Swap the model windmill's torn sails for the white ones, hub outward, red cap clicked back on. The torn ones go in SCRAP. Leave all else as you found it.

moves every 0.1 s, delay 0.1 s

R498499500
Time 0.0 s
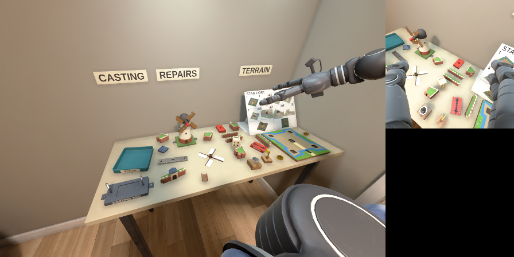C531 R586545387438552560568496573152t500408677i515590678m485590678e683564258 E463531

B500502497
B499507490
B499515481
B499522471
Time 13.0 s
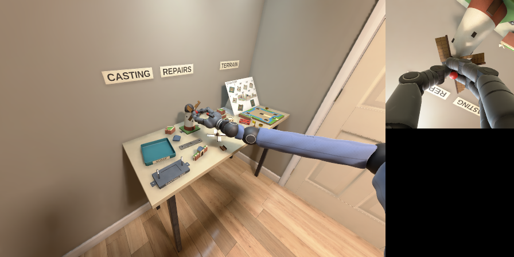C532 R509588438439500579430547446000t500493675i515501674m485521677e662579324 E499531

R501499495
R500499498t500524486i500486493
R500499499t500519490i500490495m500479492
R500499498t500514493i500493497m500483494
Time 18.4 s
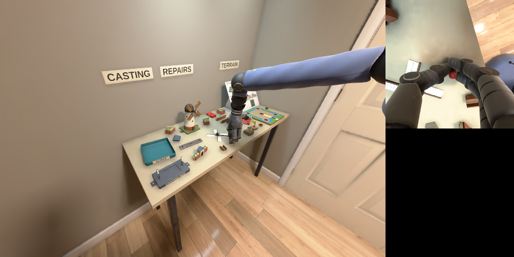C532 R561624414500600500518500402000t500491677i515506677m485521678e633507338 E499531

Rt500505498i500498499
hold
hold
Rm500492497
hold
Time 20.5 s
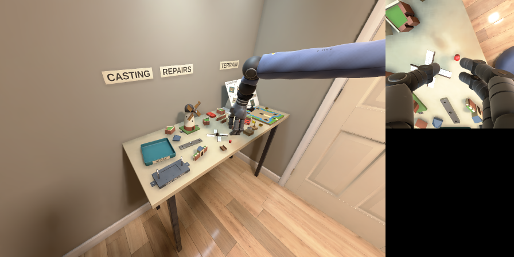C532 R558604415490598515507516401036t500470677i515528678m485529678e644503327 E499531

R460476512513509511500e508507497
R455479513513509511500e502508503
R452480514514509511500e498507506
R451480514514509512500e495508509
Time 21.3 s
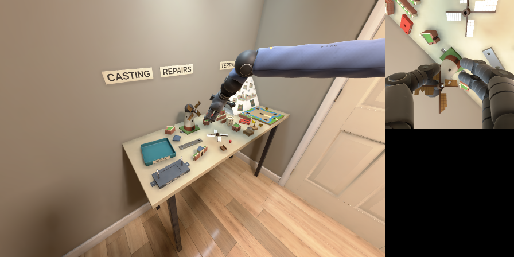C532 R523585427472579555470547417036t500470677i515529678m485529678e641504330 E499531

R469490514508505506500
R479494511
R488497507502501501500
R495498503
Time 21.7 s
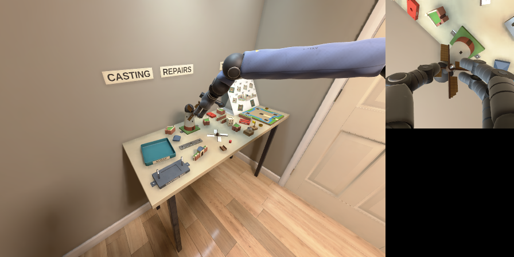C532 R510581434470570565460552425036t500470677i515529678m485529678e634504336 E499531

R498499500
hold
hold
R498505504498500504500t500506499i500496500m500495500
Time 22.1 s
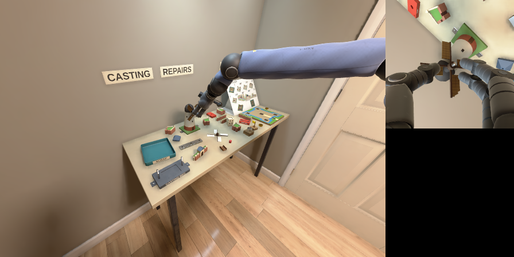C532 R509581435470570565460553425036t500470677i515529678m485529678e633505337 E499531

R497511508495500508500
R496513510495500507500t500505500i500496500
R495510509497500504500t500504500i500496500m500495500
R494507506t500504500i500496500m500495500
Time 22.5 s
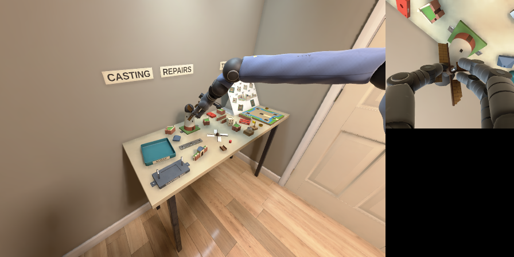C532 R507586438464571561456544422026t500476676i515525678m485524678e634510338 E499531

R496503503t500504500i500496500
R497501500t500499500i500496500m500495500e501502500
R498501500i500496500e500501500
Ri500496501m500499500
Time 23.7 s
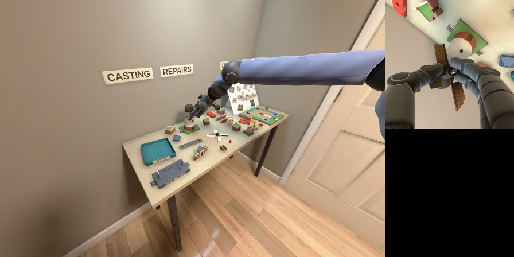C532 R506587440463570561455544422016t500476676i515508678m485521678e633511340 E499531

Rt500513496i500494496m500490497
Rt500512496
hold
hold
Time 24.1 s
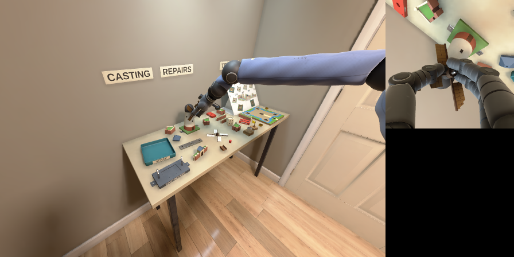C532 R507587440463570561455544422011t500478676i515503674m485521678e633511340 E499531

hold
R497501500
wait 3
R498501500t500510496i500501500m500491497
R498501499t500505498i500508502m500495498
Rt500501500i500516504m500499500
Rt500499501i500517504m500501501
Ri500512502
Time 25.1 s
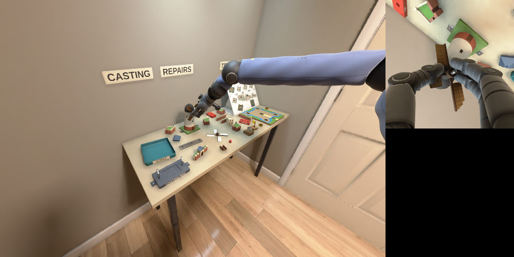C532 R507587440463570561455544422017t500477676i515513677m485520677e634511340 E499531

R499500499500499500500
R500500499497499504500m500501501
R501499498494500508500t500501500
R501499498495500506500m500501500
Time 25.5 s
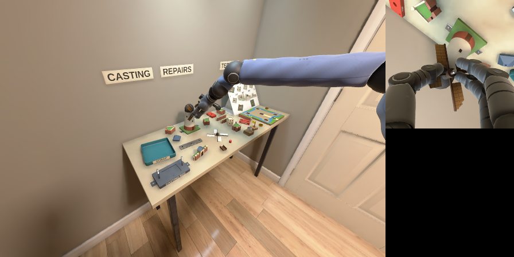C532 R507587440461570560454542421022t500476677i515521678m485521678e635512339 E499531

hold
hold
Rm500499500
hold
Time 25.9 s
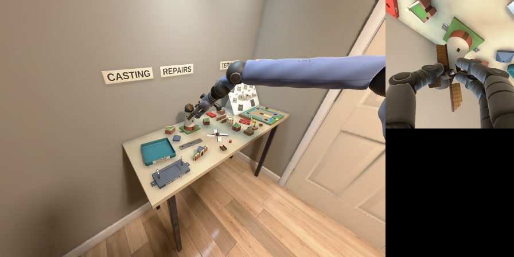C532 R507587439458571556452535420022t500477677i515521678m485522678e637515338 E499531

hold
hold
hold
R498499498t500506500i500495500m500494500
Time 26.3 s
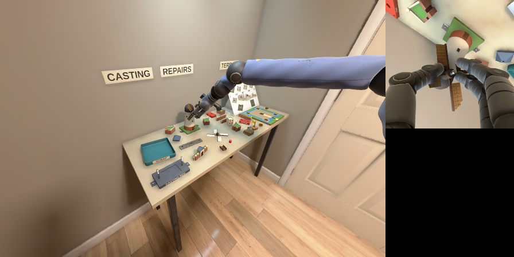C532 R507587439458571556452536420022t500477677i515521678m485521678e637515338 E499531

R497499497
R497499498t500501500i500495500m500499500
Rt500497500i500495500
R498499501i500495500
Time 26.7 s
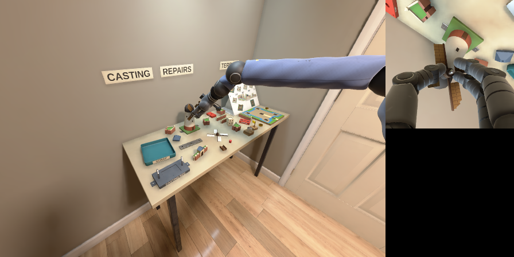C532 R506587439458571556452536420014t500481677i515516678m485518679e637515339 E499531

Ri500495500
Ri500495500
R498499500i500495500
Rt500502499i500499499m500497499
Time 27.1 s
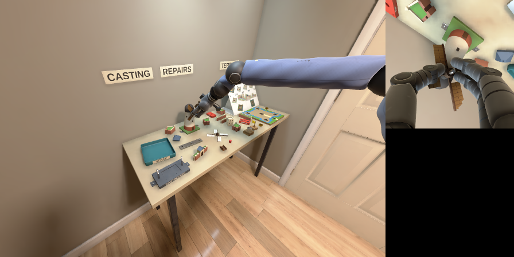C532 R506587439458571556452536420013t500480676i515511678m485519678e637515339 E499531

Rt500507498i500496498m500493498
Rt500512496i500493497m500490497
Rt500509497i500494497
Rm500491497
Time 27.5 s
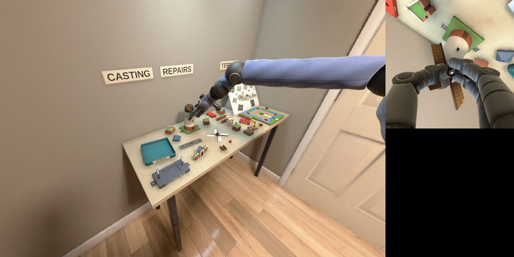C532 R506588439458571556452536420004t500485675i515505676m485517678e637515339 E499531

R499498499t500507498i500498499m500490497
hold
hold
R501498496t500506498i500500501
R503499493t500502499i500503502m500493498
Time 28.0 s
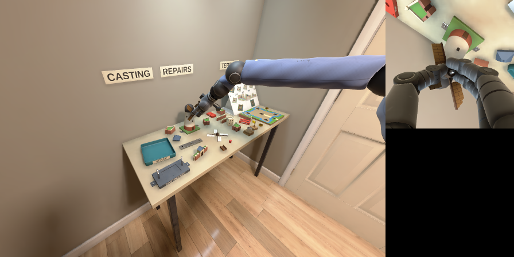C532 R506587439458571556452536420002t500485675i515502675m485517678e637515339 E499531

R505499491
R505498490
R506498490
R507499489
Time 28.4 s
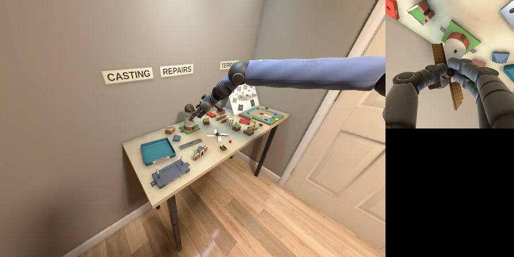C532 R509587436458571556452536420004t500484676i515505676m485516678e639515337 E499531

R508499488e512501491
R508499487e511500491
R505498489500499499500
R503499490501498498500
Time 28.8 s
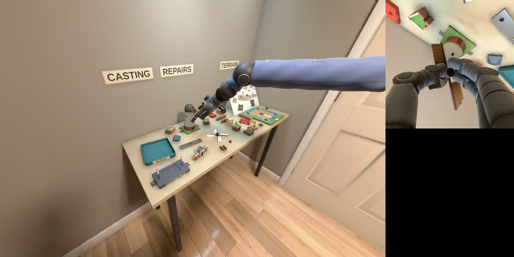C532 R512587431458571557452536420004t500484676i515505676m485516678e643515334 E499531

R500499489502496496500
R498498486503494494500
R495497482504491491500
R492497481505488489500
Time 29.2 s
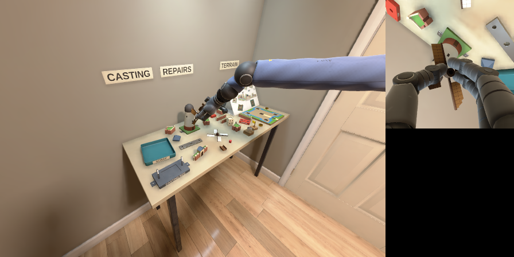C532 R513587426458571556461542418004t500484676i515505676m485516678e645514332 E499531

R490498482505487488500
R489499482506487487500e492487501
R489497482506487487500e491485500
R489497482506486487500e491486500
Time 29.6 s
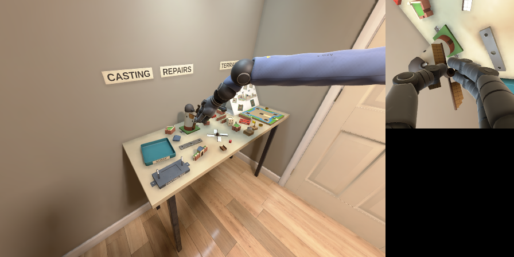C532 R510587420460574555482552417004t500484676i515505676m485516678e642509332 E499531

R489497482506486488500e492488500
R490498482506487488500
R489498482506487487500
R488497483505487487500
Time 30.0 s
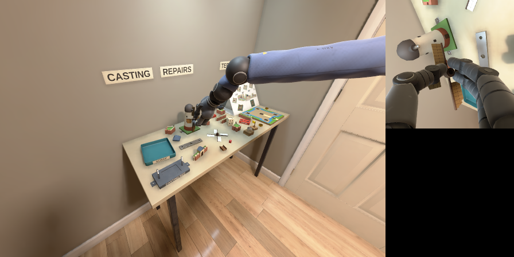C532 R505587411463576554512562422004t500484676i515505676m485516678e638502332 E499531

R488498483505486488500
R487499484506486488500
R486499487506487487500
R483501489506487487500e479485506
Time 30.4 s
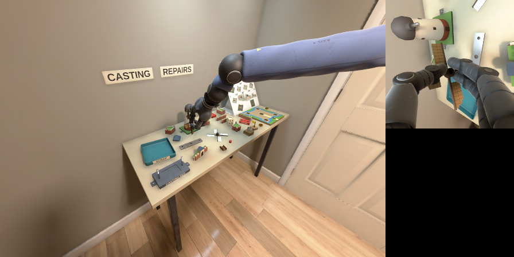C532 R500587405466577554538563433004t500484676i515505676m485516678e632496333 E499531

R481503491506487488500e477487507
R481504493506487488500
R480504494506487487500
R480504495506486487500
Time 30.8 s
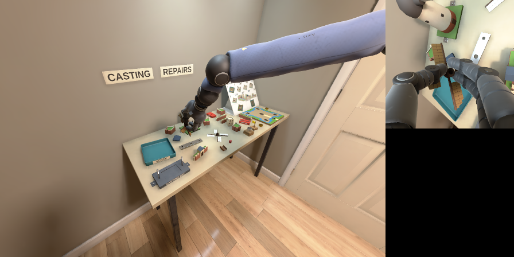C532 R493589402470578554561559448004t500484676i515505676m485516678e621490336 E499531

R479504494506486488500
R479504494506487488500t500505499i500499500m500493498
R479504494507487488500t500506498i500498499
R480504494507487488500m500492497e472490505
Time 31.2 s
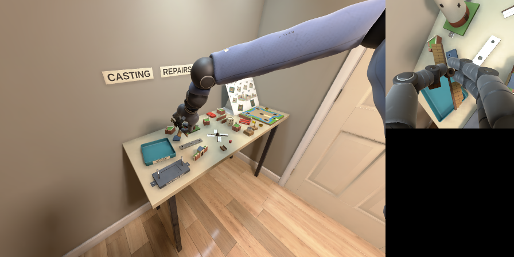C532 R486591400473579555578552465004t500484676i515505676m485516678e609486340 E499531

R480504494506487488500
R480504494506487487500t500506498i500499500m500491497
R480504494506486487500i500499500
R480504494507486488500
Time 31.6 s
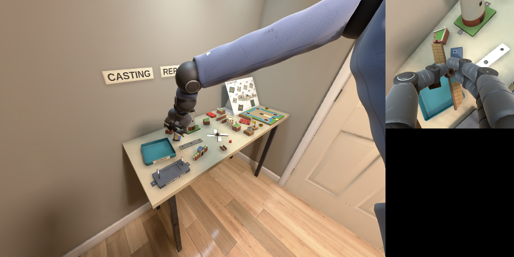C532 R477593398476578558593536489002t500485676i515503676m485516678e596481342 E499531

R480504494507487488500t500507498i500499500m500490497
R480505494506487488500t500508497i500498499m500489496
R479504495506487488500t500504498i500501500m500492497e470493502
R480504495506487488500
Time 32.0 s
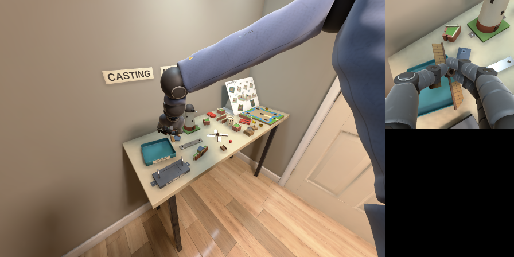C532 R469595396478576561597519511001t500485676i515502675m485517679e584478343 E499531

R479504494506487487500t500503499i500502501
R480505493506486487500
R480505494507486488500
R480504494507487488500t500505498
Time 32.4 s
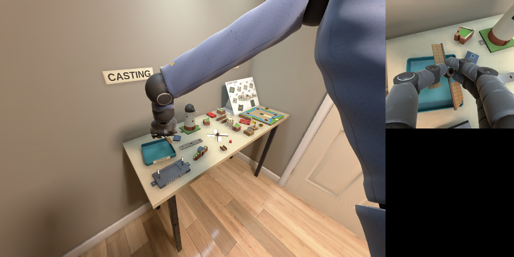C532 R461598394480575563595499532003t500484676i515503676m485516678e570475343 E499531

R480504494506487488500t500506498i500499500
R480506494506487488500m500492497
R483510495506487488500t500507497m500491497
R486514495506488489500i500498499e474503501
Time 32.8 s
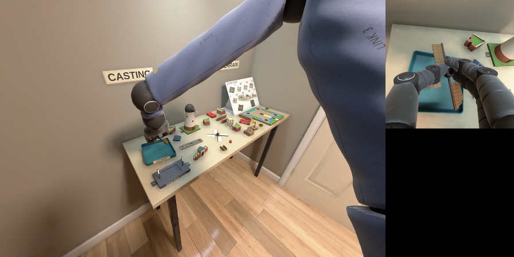C532 R454600393480573566587482546003t500484676i515503676m485516678e558473343 E499531

R490517496505490491500t500507497m500490496e478506503
R493517497504492493500e484509505
R497515499502495496500t500505498i500501500m500491497e491509506
R498510499501498498500e495508506
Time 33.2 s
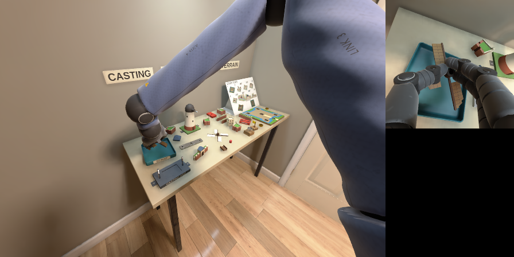C532 R450608392480570568574466558001t500485676i515501675m485516678e548475344 E499531

R499504499e499505504
hold
Rt500504499i500501501m500492498
hold
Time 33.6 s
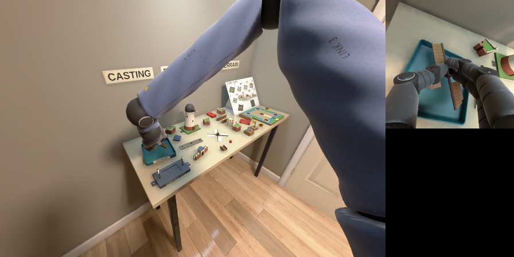C532 R449610392480570568573465558002t500485676i515502676m485516678e546476345 E499531

R500500499
R500503499m500493497
R500508499500500499500
R500516499501500498500
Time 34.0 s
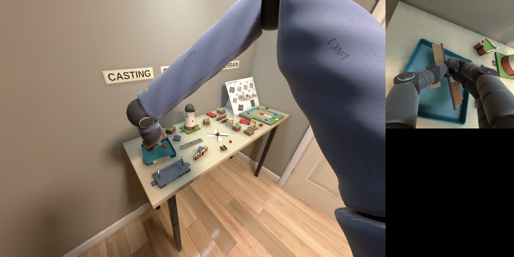C532 R450611392480570568574465558003t500484677i515503676m485516679e546476345 E499531

R501522499501500498500
R501523499501500498500
R501519499
R500514498501500499500
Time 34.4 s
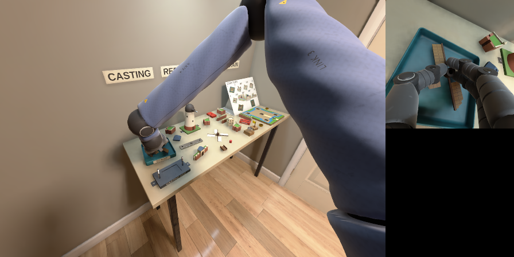C532 R451620392482570569573462558003t500484677i515503676m485516678e542481348 E499531

R499507499
Ri500499500m500491497
R500504499t500504499i500498499m500489496
Rt500505499i500497499m500487496
